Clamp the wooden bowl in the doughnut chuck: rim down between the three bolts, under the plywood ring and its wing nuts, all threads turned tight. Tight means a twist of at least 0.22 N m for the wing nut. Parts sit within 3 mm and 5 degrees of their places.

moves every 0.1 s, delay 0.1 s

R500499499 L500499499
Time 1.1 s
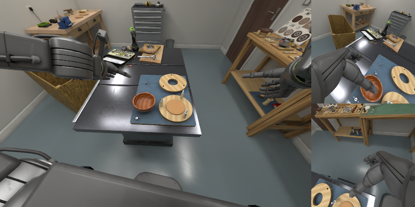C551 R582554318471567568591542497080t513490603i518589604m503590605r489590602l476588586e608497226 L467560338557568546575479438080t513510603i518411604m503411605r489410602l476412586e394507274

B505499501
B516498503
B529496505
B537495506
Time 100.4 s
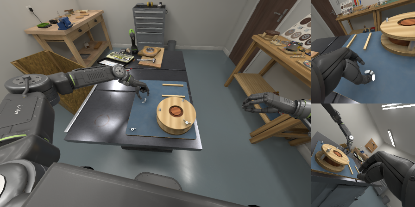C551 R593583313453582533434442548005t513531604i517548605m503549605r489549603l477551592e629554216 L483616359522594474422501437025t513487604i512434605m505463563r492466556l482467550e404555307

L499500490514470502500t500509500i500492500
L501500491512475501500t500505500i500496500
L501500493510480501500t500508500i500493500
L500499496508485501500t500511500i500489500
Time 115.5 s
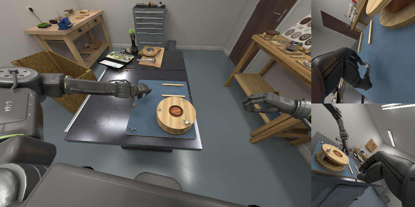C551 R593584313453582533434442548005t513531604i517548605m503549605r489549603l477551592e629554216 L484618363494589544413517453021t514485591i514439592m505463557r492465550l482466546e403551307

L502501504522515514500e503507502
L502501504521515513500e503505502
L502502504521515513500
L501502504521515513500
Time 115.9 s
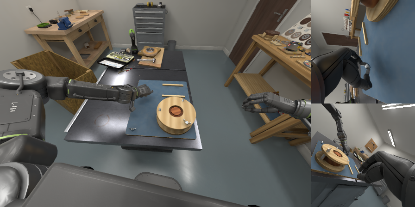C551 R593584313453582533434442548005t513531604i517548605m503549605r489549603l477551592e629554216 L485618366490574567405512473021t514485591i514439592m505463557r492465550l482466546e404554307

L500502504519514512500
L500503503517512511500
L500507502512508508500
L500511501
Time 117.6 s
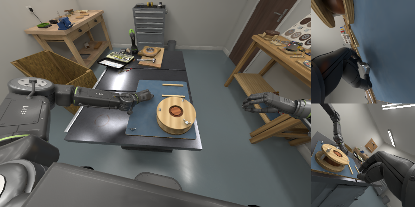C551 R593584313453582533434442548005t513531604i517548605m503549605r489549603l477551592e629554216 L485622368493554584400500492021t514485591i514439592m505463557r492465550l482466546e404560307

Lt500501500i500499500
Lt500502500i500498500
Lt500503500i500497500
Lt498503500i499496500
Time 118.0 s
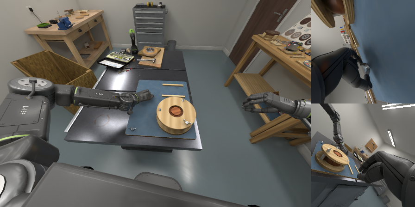C551 R593584313453582533434442548005t513531604i517548605m503549605r489549603l477551592e629554216 L485622368493554584400500492024t514487591i514437592m505463557r492465550l482466546e404560307

Lt499506501i499493500m500500503r500500502l500501502
Lt499504500m500500504r500502503
Lt500502500l501501502
Lm500500502r500501502l501501502
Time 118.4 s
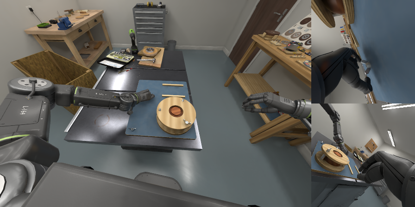C551 R593584313453582533434442548005t513531604i517548605m503549605r489549603l477551592e629554216 L485622368493554584400500492032t513492591i513430592m505463561r492467553l482467548e404560307

L499494500t500501501i500498501l500500501
L499485500m500500501r500500501l500500501
L500477499499498498500t500503503i500497503r500500501l500500501
L500474499496492495500i500498503
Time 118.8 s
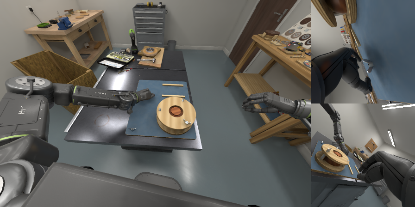C551 R593584313453582533434442548005t513531604i517548605m503549605r489549603l477551592e629554216 L485619368493554584400501491035t513493593i513428593m505463562r492467554l482468549e404557307

L501477498491484490500t500504505i500496505r500499501l500500501
L501483499486476485500i500497504e509490507
L501490498482470482500t500503505i500496506
L501493498481467481500t500502504i500497504
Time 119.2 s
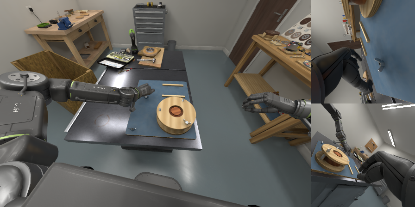C551 R593584313453582533434442548005t513531604i517548605m503549605r489549603l477551592e629554216 L485613368483566573406512468042t513498598i512423600m505463562r492466555l482468550e405554308

L501494498481467480500t500503504i500497504
L500494498481466480500t500504504i500497503
L500494499481466480500t500504503i500497503
L499495499480466480500t501503502i500497502e511501507
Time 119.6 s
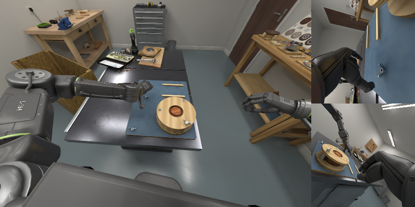C551 R592584313453582533434442548005t513531604i517548605m503549605r489549603l477551592e629554216 L485612367477585548430520431049t512503603i512418604m505463562r492466555l482468550e409555311

L499495499480466480500t500504501i500497501e512500507
L498495499481467480500t500504500i501497500e511500506
L498495499482468480500t500504499i501497499e507500504
L498496498483470481500t500503499i500497499e505501503
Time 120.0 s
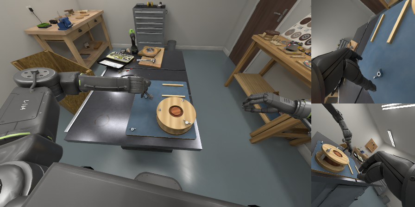C551 R592584313453582533434442548005t513531604i517548605m503549605r489549603l477551592e629554216 L485611366486597519466513407056t513507604i513414605m505463562r492466555l482468550e412555313

L498496499485474484500t500503499i500497499
L498497499488479488500
L498497499492485492500
Lt500501500
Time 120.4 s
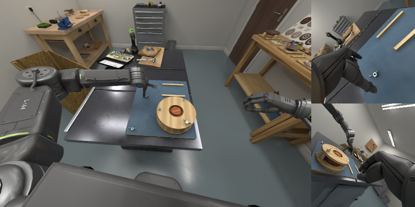C551 R592583313453582533434442548005t513531604i517548605m503549605r489549603l477551592e629554216 L485609365499600502493502400060t513510603i513411604m505463562r492466555l482468550e413555313

L499499499498496498500
hold
hold
hold
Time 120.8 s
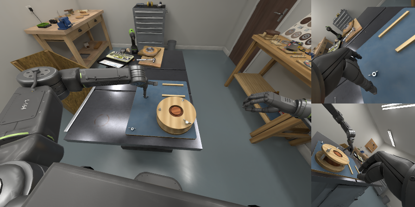C551 R592583313453582533434442548005t513531604i517548605m503549605r489549603l477551592e629554216 L485609365500600500496500400061t513511603i513411604m505463562r492466555l482468550e414555313

Lm500500501
Li501500500m500500510r500501504l501500501
Li503500500m499492527r499499521l501502512
Li504500500m498468539r497478542l499492532
Lm499450530r497454542l494465538
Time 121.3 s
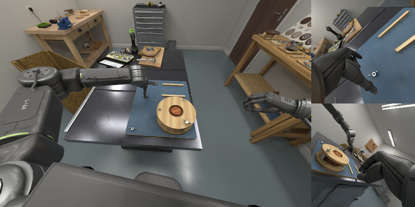C551 R592583313453582533434442548005t513531604i517548605m503549605r489549603l477551592e629554216 L485609365500600500496500400065t513511603i516412604m504454591r491465580l483469566e414555313

Li502499500m500463515r499447523l493448523
Lm500479501r500469505l496458505
Lm500490499r501484498l499478495
Lr500493498l500491496
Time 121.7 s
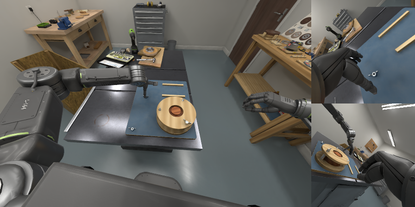C551 R592583313453582533434442548005t513531604i517548605m503549605r489549603l477551592e629554216 L485609365500600500496500400080t513511603i518410604m503414605r490414603l476417588e414555313

Lt500495501i500509501m500507500r500503499l500511503
Lt500489501i500515501m500512500r500511499l500511504
Lt500487501i500514501m500512500r500511500l501507503
Lt500487500i500512500m500512500r500511500l501506501
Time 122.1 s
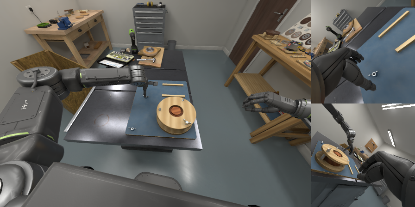C551 R592583313453582533434442548005t513531604i517548605m503549605r489549603l477551592e629554216 L485609365500600500496500400064t513500605i518424605m503422605r490421602l477425592e414555313

Lt500488500i500512500m500512500r500512500l500511500
Lt500488500i500511500m500512500r500512500l500511500
Lt500488500i500505500m500511500r500512500l500503499
Lt500491500i500505500m500505500r500505500l500503500
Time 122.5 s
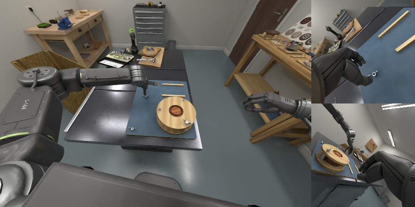C551 R592583313453582533434442548005t513531604i517548605m503549605r489549603l477551592e629554216 L485609365500600500496500400039t513488605i518437605m504436605r490434602l477436592e414555313

Lt500497500m500503500r500504500
Lt500501500i500501500r500502500
Lt500493498i500505499m500504499
Lt500498500i500501500m500501500
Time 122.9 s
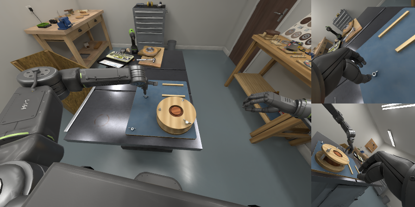C551 R592583313453582533434442548005t513531604i517548605m503549605r489549603l477551592e629554216 L485609365500600500496500400030t513483605i517440605m504440605r490440602l477438592e414555313

L498500499500503500500t500506500i500493500m500493500r500493500l500493500
L498500499500507500500t500515501i500486501m500486501r500488500l500487500
L498505500500511500500t500518500i500483500m500483500r500485500l501487499
L498512500500512500500t500518500i500483500m500482500r500484500l501488497
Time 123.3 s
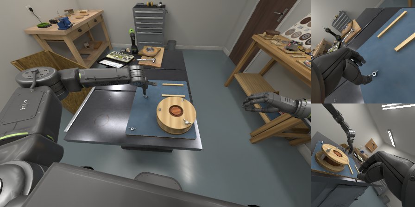C551 R592583313453582533434442548005t513531604i517548605m503549605r489549603l477551592e629554216 L485610365500600500490500401051t513492605i518428606m503429606r490429602l477426592e412555313

L498522500500511500500t500518499i500484499m500483500r500483500l500489495
L498529500i500489499m500487500r500489500l499490496
L498531500t500490500i500509500m500510500r500510499l500511502
L499527499i500512500m500511499r500510499l500511503e503512500
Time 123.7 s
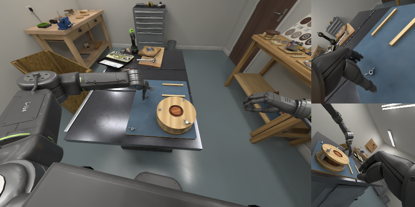C551 R593583313453582533434442548005t513531604i517548605m503549605r489549603l477551592e629554216 L485617365500600500481500402080t513508604i518413605m503412606r490414603l477416588e412558312

L499519499t500488500i500511499m500510499r500510499l500506502e504507501
Lt500491499i500508499m500508499r500509500l500505501
L499504499t500489500i500512500m500512500r500513500l500510500
Lt500488500i500513500m500512500r500512500l500512500
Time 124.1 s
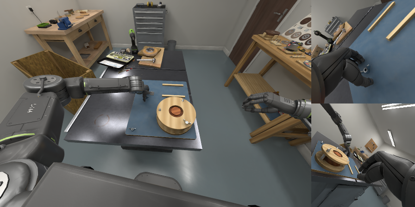C551 R592584313453582533434442548005t513531604i517548605m503549605r489549603l477551592e629554216 L485623365500600500480500402048t513492604i517432605m503429605r490432602l477432592e412561312

Lt500495500i500505500m500505500r500505500l500504500
Li500505500m500505500r500505500l500505500
Lt500496499i500504500m500505500r500505500l500505500
Lt500495500
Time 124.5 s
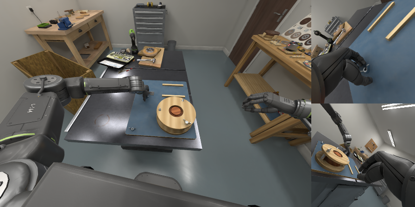C551 R593584313453582533434442548005t513531604i517548605m503549605r489549603l477551592e629554217 L485623365500600500480500402037t512488604i517439605m504438605r490441602l477440592e412561312

Lt500495500i500504500m500505500r500505500l500505500
Lt500495500i500504500m500505500r500505500l500505500
Lt500494500i500505500m500505500r500505500l500505500
Lt500494500i500506500m500505500r500505500l500505500
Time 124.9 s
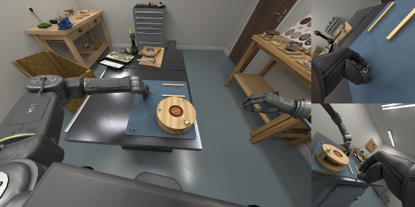C551 R592584313453582533434442548005t513531604i517548605m503549605r489549603l477551592e629554217 L485623365500600500480500402029t512484605i517440606m504444605r490446602l477446592e412561312

Lt500494500i500507500m500505500r500505500l500504500
Lt500494500i500508499m500505500r500504500
Lt500494500i500509499m500505500
Lt500494500i500510499
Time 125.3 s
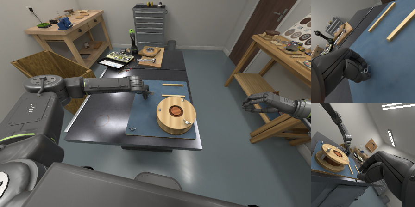C551 R592584313453582533434442548005t513531604i517548605m503549605r489549603l477551592e629554216 L485623366500600501481501402017t512476605i518442607m504451605r490452602l476450592e412561312

Lt500494500i500510499
Lt500494500
Lt501488496i500513496m500504499r500504500l500502500
Lt502479491i499518493m500507497r500505500l500505500
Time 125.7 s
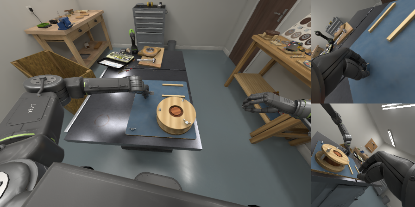C551 R592584313453582533434442548005t513531604i517548605m503549605r489549603l477551592e629554216 L485623366500600501481501402008t513470605i518446607m503452605r490453602l476451592e412561312

Lt502480490i499517493m500508496
Lt502484493i499515495
hold
Lt502483493i499516495
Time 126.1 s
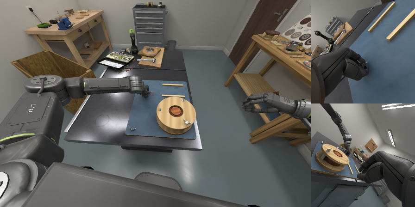C551 R592584313453582533434442548005t513531604i517548605m503549605r489549603l477551592e629554216 L485623365500600501481501402005t513468603i518447606m503454605r490457602l476455592e412561312

Lt501483493
Lt501485493i498515494m501506497
Lt501487495i498514495
L499501498t500488496i499513496m501505498
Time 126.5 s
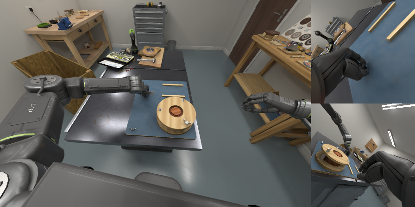C551 R592584313453582533434442548005t513531604i517548605m503549605r489549603l477551592e629554216 L485623365500600501480501402005t513468603i518447606m503454605r490457602l476455592e412561312

L498499498t500488495
L498498498
L499497498t500489496i498512496
L499497499i498511496
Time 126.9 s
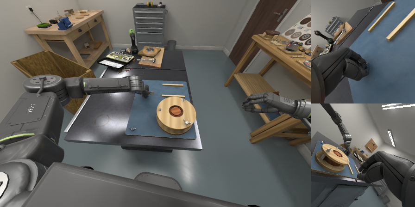C551 R593584313453582533434442548005t513531604i517548605m503549605r489549603l477551592e629554216 L485623365500600500480500402005t513469603i519448606m503454605r490457602l476455592e412561312

Lt500489496m500504498
Li499510496
hold
Lt500488496
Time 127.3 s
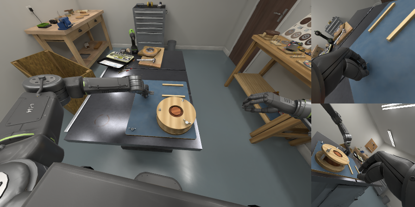C551 R592584313453582533434442548005t513531604i517548605m503549605r489549603l477551592e629554216 L485622365500600500480500402005t513469604i518448606m503454605r490457602l476455592e412561312

Lt500486495i500511496m501504498
L499492499t501485494i500512496
L499479499t501483494i499513496m501505498r500501500l501501500
L500460499m501506497
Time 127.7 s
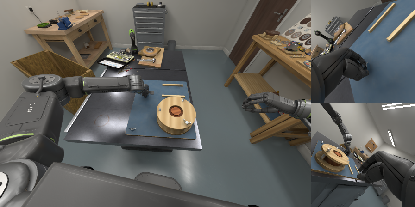C551 R592584313453582533434442548005t513531604i517548605m503549605r489549603l477551592e629554216 L485620365500600500481500402005t513469604i519448606m503454605r490457602l477456592e412560312

L501443498t501484494e496473500
Re500499503 L509435495500496500500t500486495m500506497e505468504
L523437489500489500500t500488495i499512496m500505497e521459511
L541450482500481500500t500489496i499511496e543452518
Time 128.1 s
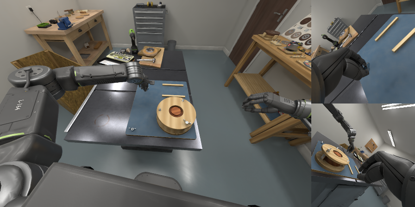C551 R593584313453582533434442548005t513531604i517548605m503549605r489549603l477551592e630554216 L488601364500600500485500401005t512469604i518448606m503454605r490458602l477456592e413550313

L556469476500475500500t500491497i499510497e567446521
L565485472500470500500t500490497i500509497m500504498e587442517
L568493471500468500500t501488496e602439506
L569496470501467500500e610442492
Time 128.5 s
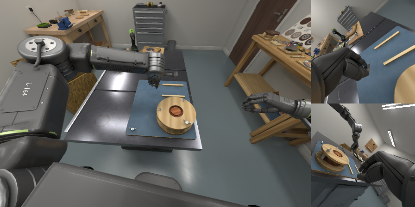C551 R592584313453582533434442548005t513531604i517548605m503549605r489549603l477551592e629554216 L508594356500600499516499401006t512470604i518449606m503454605r490458602l477456592e438531319

L568496470501467500500e613453479
L565497471501469500500e608467469
L560498473501471500500e598481462
L547503479501478500500e576495467
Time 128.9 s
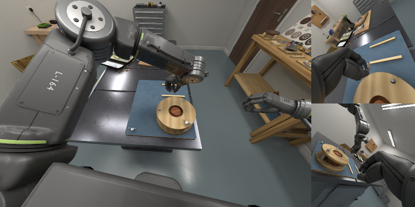C551 R592584313453582533434442548005t513531604i517548605m503549605r489549603l477551592e629554216 L529593347500600500550500414006t512470604i519449606m503454605r490458602l477456592e473518311

L529511486500486499500e548506480
L513514492500494499500e524511493
L503511496
hold
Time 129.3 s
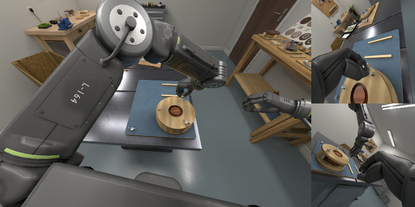C551 R592584313453582533434442548005t513531604i517548605m503549605r489549603l477551592e629554216 L537596343500600500561500421006t512470604i519449606m503454605r490458602l477456592e485519306

hold
hold
hold
L499504497502500500500
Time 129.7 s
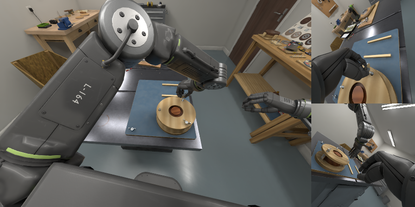C551 R592584313453582533434442548005t513531604i517548605m503549605r489549603l477551592e629554216 L537597343500600500560500420006t512470604i519449606m503454605r490458602l477456592e485520306

L499507495503500500500
L499510495
L499510496e502508503
L499509498e501509504
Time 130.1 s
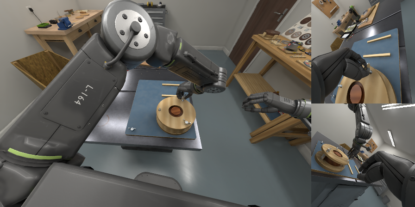C551 R592584313453582533434442548005t513531604i517548605m503549605r489549603l477551592e629554216 L538600342500600503560502420006t512470604i519449606m503454605r490458602l477456592e486521306

L499508499e500509504
L499507499e502509503
L499506499
L499504499t502488496m501505498
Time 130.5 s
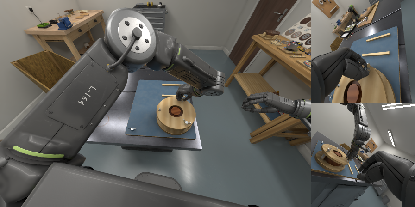C551 R592584313453582533434442548005t513531604i517548605m503549605r489549603l477551592e629554216 L538603342500600503560502420006t512470604i519449606m503454605r490458602l477456592e486523307

hold
L499501499t502490497i498508498
Lt501488496i498509497
hold
Lt501489496
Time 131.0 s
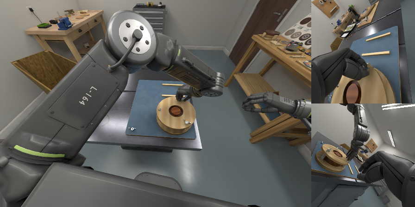C551 R592584313453582533434442548005t513531604i517548605m503549605r489549603l477551592e629554217 L537603342500600503560503420006t513470604i517449606m504454605r490458602l477456592e486524307

L499501499500507500500i500508498e494503505
L499502499500521500500e480504513
L498502499500536500500e462509522
L497501500500548499500t500488496i499510497e450511526
L497501500500552499500e448510523
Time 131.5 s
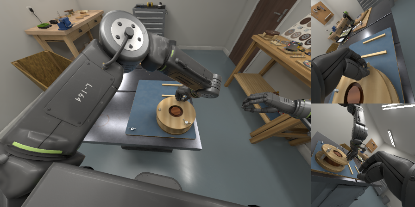C551 R592584314453582533434442548005t513531604i517548605m503549605r489549603l477551592e629554217 L537603342500600503539503408005t515470604i518448607m504456604r490458602l477456592e476525313

L497501500500551500500t497489497m500502499e450508518
L498501500500540500500t499494499i500505499m500500499
L498501499500524500500t501500500i501500500m500499501
Lt501501500i501499500m500498501r500499500l500499500
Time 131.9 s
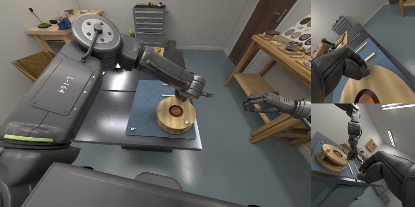C551 R592584313453582533434442548005t513531604i517548605m503549605r489549603l477551592e629554217 L537603342502600502487503401005t515470605i517447607m504457603r490458602l477456592e463527317

Lt500502500i500499500m500497501r500498500l500498500
Lt500502499i500499499m500496500r500497500l500497500
L499500499500501500500t500503499i500498499m500496500r500496500l500496500
Lt499505500i500495499m500488501r500492500l500490500
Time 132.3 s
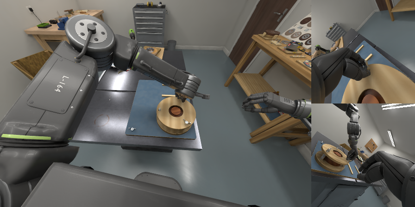C551 R592584313453582533434442548005t513531604i517548605m503549605r489549603l477551592e629554216 L537603342502600502482503402010t515472604i518445606m504455604r490456602l477454592e462527317

Lt498504500i500497499m500487501r500492500l500490500
Li499500500m500492501r500491500l500491500
Li500502500m500498501
Lt499501501
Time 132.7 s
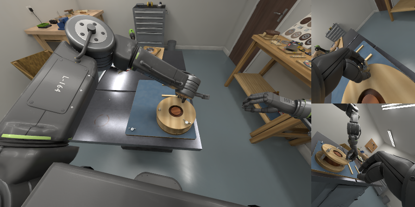C551 R592584313453582533434442548005t513531604i517548605m503549605r489549603l477551592e629554216 L537604342502600502481503402021t514476604i518442606m504443605r490446602l477443592e462527318

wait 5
Lt500502500i500498500m500499500r500498500l500498500
Lt500503500m500498500r500497500l500497500
hold
Ll500499500
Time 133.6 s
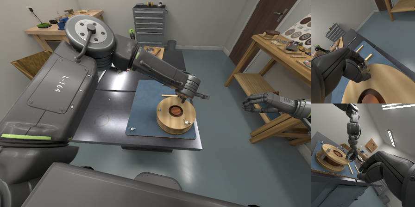C551 R592584313453582533434442548005t513531604i517548605m503549605r489549603l477551592e629554216 L537604342502600502481503402025t513480605i518442606m504442605r490441602l477440592e462527318

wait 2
L499497499i500499500r500499500l500499500
L499487499
L496475499m500499500
L480471496500499500500
